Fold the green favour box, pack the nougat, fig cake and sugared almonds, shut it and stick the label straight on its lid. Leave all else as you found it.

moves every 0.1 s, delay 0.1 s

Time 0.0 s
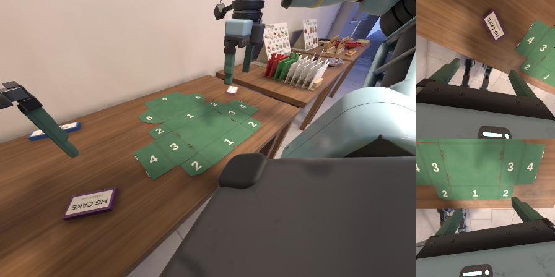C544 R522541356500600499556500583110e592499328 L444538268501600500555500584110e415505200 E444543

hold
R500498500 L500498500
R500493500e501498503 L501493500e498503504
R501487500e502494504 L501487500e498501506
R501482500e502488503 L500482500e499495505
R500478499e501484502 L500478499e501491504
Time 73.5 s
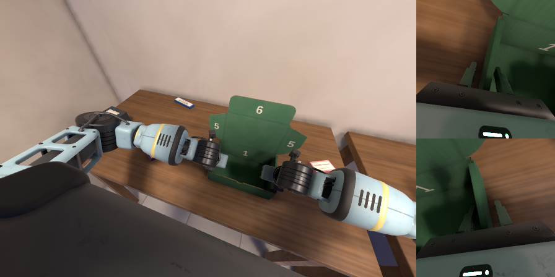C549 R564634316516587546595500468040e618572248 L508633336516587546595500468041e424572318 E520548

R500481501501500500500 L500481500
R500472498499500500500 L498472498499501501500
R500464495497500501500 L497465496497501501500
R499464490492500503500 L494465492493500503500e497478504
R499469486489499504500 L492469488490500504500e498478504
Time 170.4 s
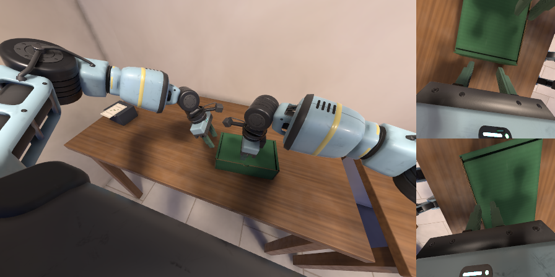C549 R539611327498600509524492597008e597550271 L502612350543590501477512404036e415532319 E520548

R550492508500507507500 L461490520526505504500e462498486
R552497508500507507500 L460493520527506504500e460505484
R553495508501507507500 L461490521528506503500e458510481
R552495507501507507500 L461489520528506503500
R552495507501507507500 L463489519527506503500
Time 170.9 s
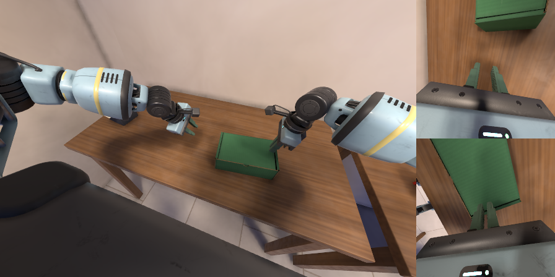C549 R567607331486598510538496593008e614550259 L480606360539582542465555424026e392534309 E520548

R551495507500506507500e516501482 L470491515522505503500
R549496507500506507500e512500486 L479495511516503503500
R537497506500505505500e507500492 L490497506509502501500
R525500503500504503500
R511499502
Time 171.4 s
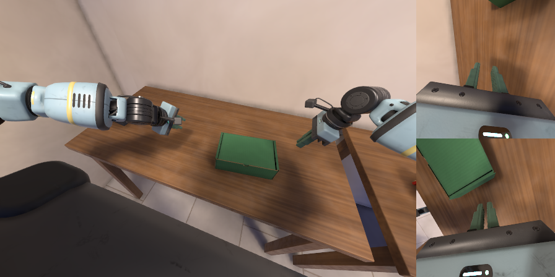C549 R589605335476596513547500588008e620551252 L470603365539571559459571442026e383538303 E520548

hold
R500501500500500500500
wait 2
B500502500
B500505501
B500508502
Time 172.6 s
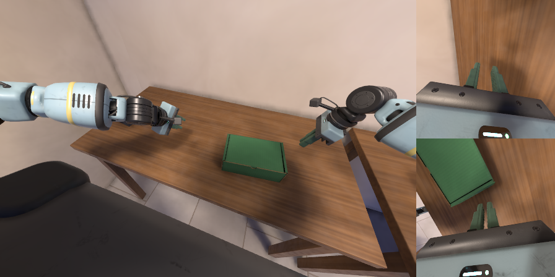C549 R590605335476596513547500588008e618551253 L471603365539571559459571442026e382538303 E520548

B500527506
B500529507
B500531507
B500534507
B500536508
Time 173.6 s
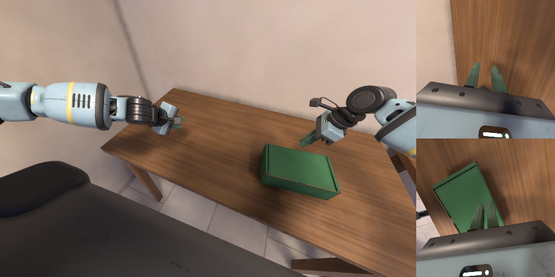C549 R590605335476596513547500588008e618551253 L471603365539571559459571442026e381538303 E520548

B500538508
B500538508
B500537508
L500500500 B500536508
B500534508
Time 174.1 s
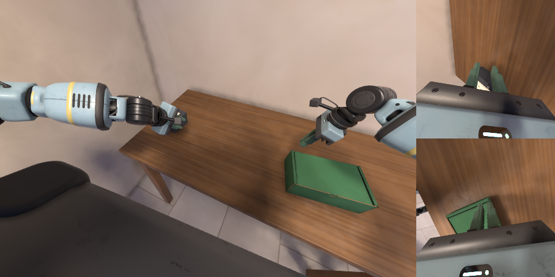C549 R590605335476596513547500588008e618551253 L471603365539571559459571442026e381538303 E520548

B500532508
B500530507
B500528506
B500525505
B500522505
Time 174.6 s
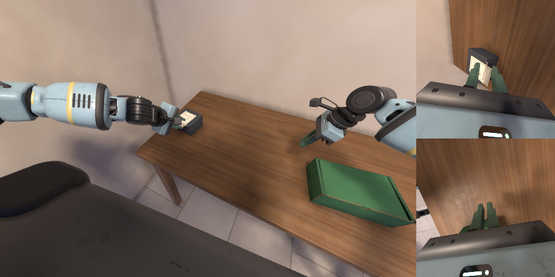C549 R590605335476596513547500588008e619551253 L471604365539571559459571442026e382538303 E520548

B500519504
B500516504
B500512503
B500509502
B500506501
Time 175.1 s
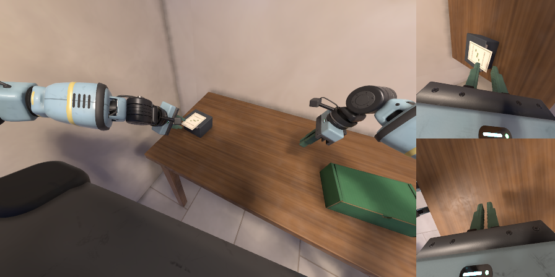C549 R590605335476596513548500588008e620551252 L471604365539571559459571442026e383538303 E520548

hold
hold
hold
hold
hold
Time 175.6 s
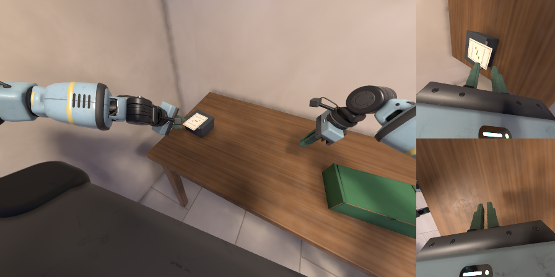C549 R590605335476596513547500588008e620551252 L470603365539571559459571442026e383538303 E520548

hold
L500507503506500495500
L501514506513500490500
L500517506515501488500
L499514506514501489500
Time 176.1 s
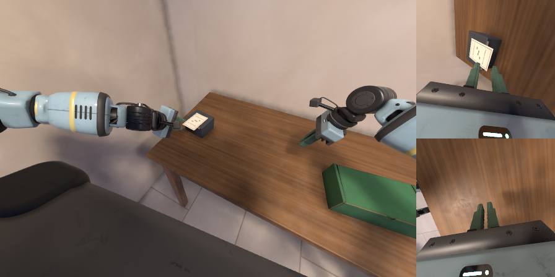C549 R590605335476596513547500588008e620552252 L471608366545560567465580451026e380547301 E520548

L499513506514501489500
L500513506514501489500
L501513506514501489500
L504511509513500490500
L510509515511500492500
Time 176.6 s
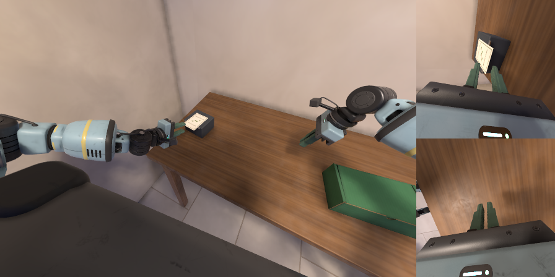C549 R590605335476596513547500588008e620551252 L470615370555532577482595474026e380563298 E520548

L513505518508500494500
L512502515
L507500510
hold
hold
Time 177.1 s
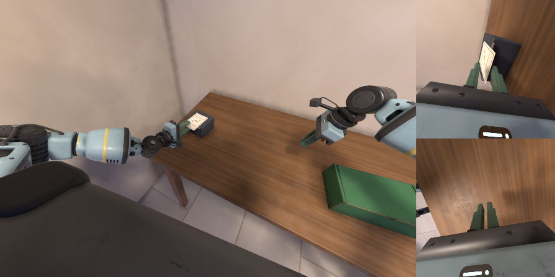C549 R590605335476596513547500588008e620551252 L475617377557521580488598483026e385568301 E520548

L500500500
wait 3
R500499499
R500499498
hold
hold
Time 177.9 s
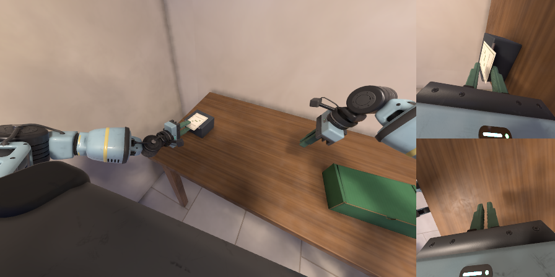C549 R590605334476596513547500588008e620551252 L475617377557521580488598483026e385568301 E520548

hold
L504503503
L507505505500501500500
L506504504
hold
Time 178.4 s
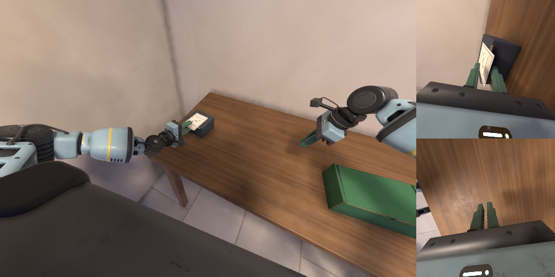C549 R590605334476596513548500588008e620551252 L477619379557521579488598483026e387570302 E520548

R499500500 L500500500
hold
L500500500500500500474
hold
hold
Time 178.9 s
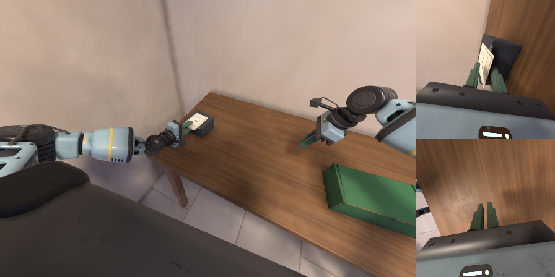C549 R589605334476596513547500588008e620551252 L477619379557521579488598483012e387570302 E520548

hold
L500500500
L499494499
L498484498
L497472494
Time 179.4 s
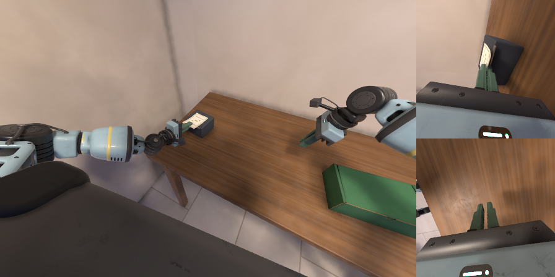C549 R589605334476596513547500588008e620551251 L477615378557521579488598483000e386568302 E520548

L500465490
L515472485500499500500
L532484480500498500500
L542493477500498500500
L545496476500498500500e532507521
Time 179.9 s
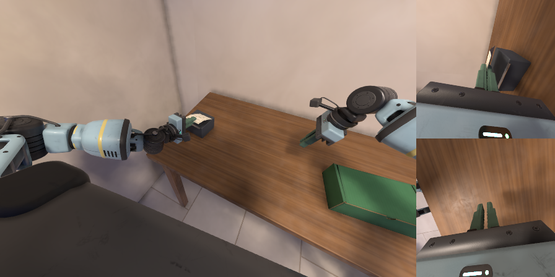C549 R589605334476596513547500588008e620551252 L488603370556521581488598483000e389565305 E520548

L545498475500498500500
L546498475500498500500
L547498475500498500500
L546498476500498500500e547512515
L546499476500498500500e550511513
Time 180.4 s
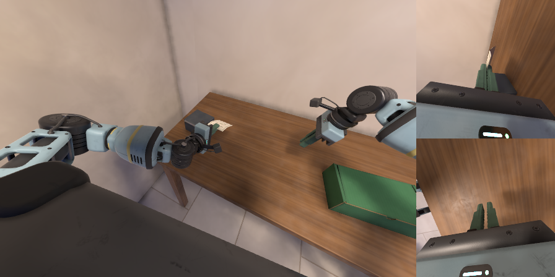C549 R589604334476596513547500588008e620551252 L514602356552521583489598482000e411571315 E520548

L546498476500498500500e551512509
L546499475500498500500e553514505
L546498475500497500500e554512501
L546498475e554511497
L546497476500498500500e553509493
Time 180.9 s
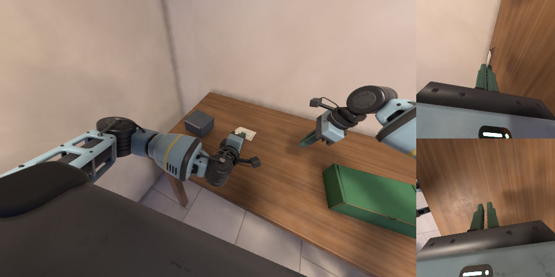C549 R589604334476596513547500588008e620551252 L540601343549521585490598482000e440578317 E520548

L545500476500498500500e553509490
L542499477500498500500e549507488
L532499482e537504489
L521498488500499500500
L510499495
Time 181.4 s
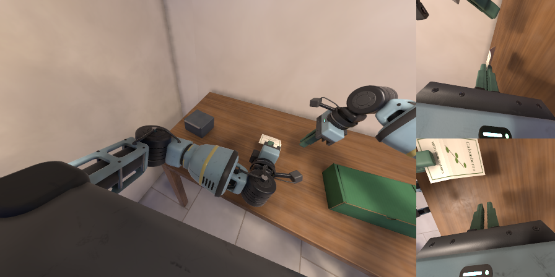C549 R589604334476596513547500588008e620551252 L559601333546521586490598482000e462581312 E520548

L503500499
hold
hold
B500499500
B499497500
B499494501
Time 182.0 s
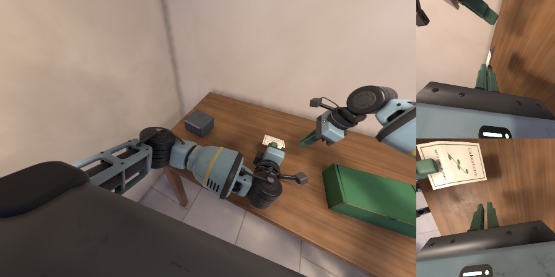C549 R589604334476596513547500588008e620551251 L560601332546521586490598481000e463581311 E520548

B498491502
B498488502
B497485503
B496482503
B496480504
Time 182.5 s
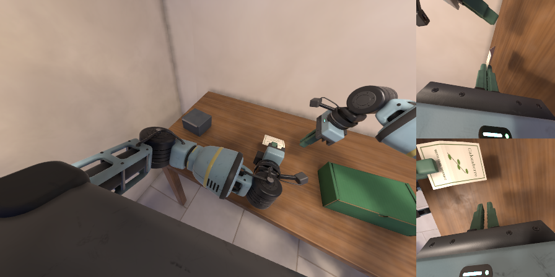C549 R589604334476596513548500588008e620551251 L560601332546521586490598481000e463581311 E520548

B495477504
B495474505
B494472505
B494471505
B494469505
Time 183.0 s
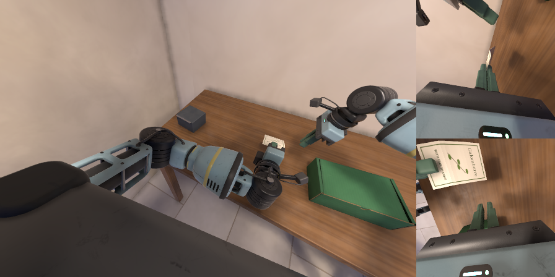C549 R589604334476596513547500588008e620551252 L560601333546521586490598481000e463581312 E520548

B493467506
B493465507
B493463507
B493462507
B492462507
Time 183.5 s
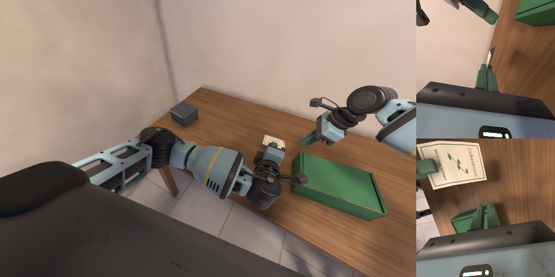C549 R589604334476596513547500588008e620551252 L560601333546521586490598481000e463581312 E520548

B492461507
B492461507
B492461507
B492461507
B492461507
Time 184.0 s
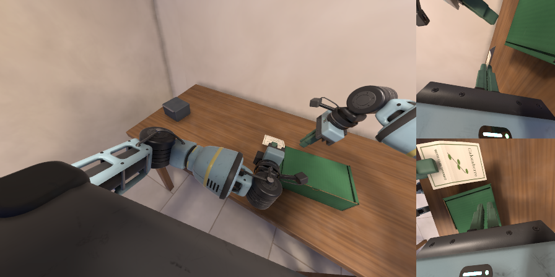C549 R589604334476596513547500588008e620551252 L560601332546521586490598481000e463581312 E520548

B492462507
B492463506
B493464506
B493465506
L500500500 B493466506
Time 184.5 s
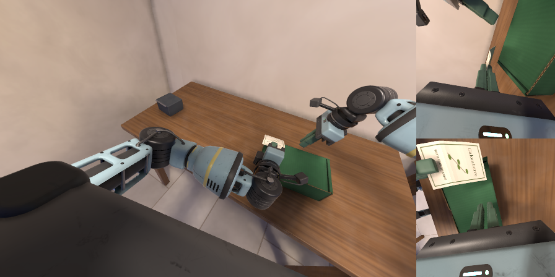C549 R589604334476596513547500588008e620551252 L560601333546521586490598481000e463581312 E520548

B494468506
B494470506
B494472505
B495475504
B496477504
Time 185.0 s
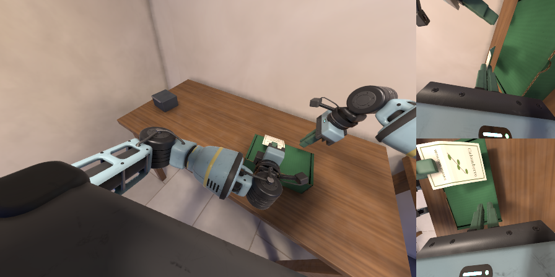C549 R589604334476596513547500588008e620551252 L560600332546521586490598482000e463581312 E520548

B496479504
B496482503
B497485503
B497488502
B498491502
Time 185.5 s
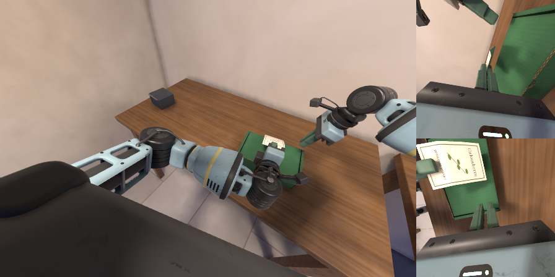C549 R589604334476596513547500588008e620551252 L560601332546521586490598481000e463581312 E520548

B499494501
hold
hold
hold
hold
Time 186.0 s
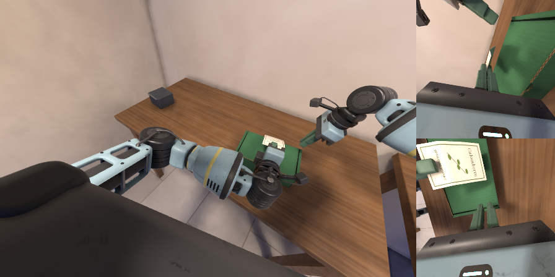C549 R589604334476596513547500588008e620551252 L560601332546521586490598481000e463581312 E520548

hold
R500500500 L500501499
R495502503499500498500 L498506496
R489504505498500497500 L497512493500501500500
R481506509497500495500 L497514495
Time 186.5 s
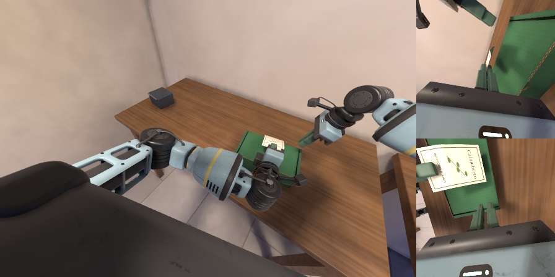C549 R587605335478597511548500588008e618551254 L559603331546521586490598482000e463582311 E520548

R476507512496500492500 L498513498
R472508514495500491500 L499511499
R471509514495500491500 L499511498
R471511514495500491500 L499511497
R472513512495500491500 L498511496
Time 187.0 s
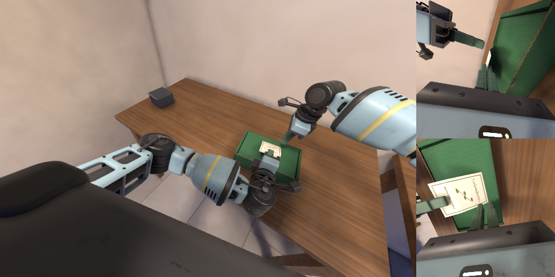C549 R573610342494600503548500588008e602551268 L559610330547521586490598482000e462586309 E520548

R482517508496500494500 L498510496
R492520504e485506508 L498510497
R499518501500500499500 L500510497
R500512500 L500508498e501501499
R499509500 L499504499
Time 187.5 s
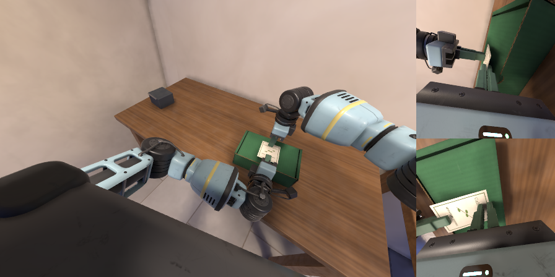C549 R568618345500600500548500588008e593554273 L558615328547521586490598482000e462588308 E520548

R500507500
R500508500 L499501500
hold
hold
hold
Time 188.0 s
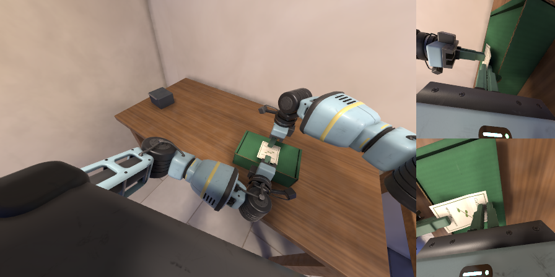C549 R568618345501600500548500588008e593554273 L558615328547521586489598482000e462588308 E520548

L500500500500499499512
hold
hold
hold
L498499497
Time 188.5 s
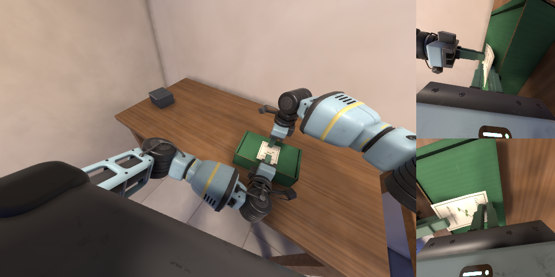C549 R568618345501600500548499588008e593554273 L558615328546520586490598482012e462588308 E520548

L494498492
L489497488499500501500
L485496487
R498504498 L484495489498500501500
R495497494 L485496492498500501500
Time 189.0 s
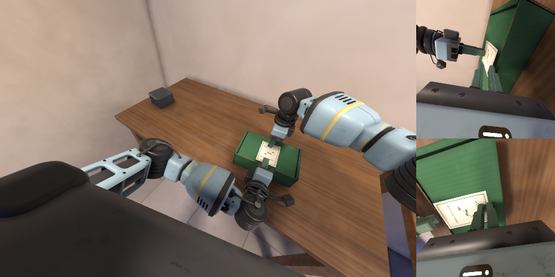C549 R568618345501600500548499588009e594554273 L552613321546523586489597480012e458589309 E520548

R491494487 L489497495498500501500
R488495479
R490502480
R495509489 L501500500
R498510497
